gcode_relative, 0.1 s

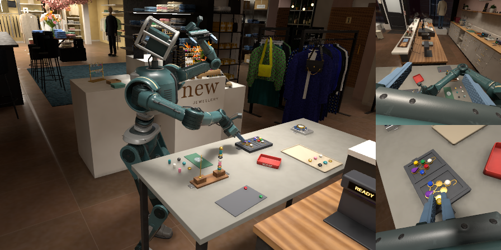R 546 29 52, 63 32 -71, 46 -89 0, 13. L 291 90 565, 61 -74 -29, -79 -60 -13, 110. Base. Camera 628 -1444 697, -25 90 -37, 96 28 3

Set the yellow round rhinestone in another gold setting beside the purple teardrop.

T1 G91 G1 X3.7 Y1.7 Z-1.3 A0.0 B0.0 C0.0 S6.1
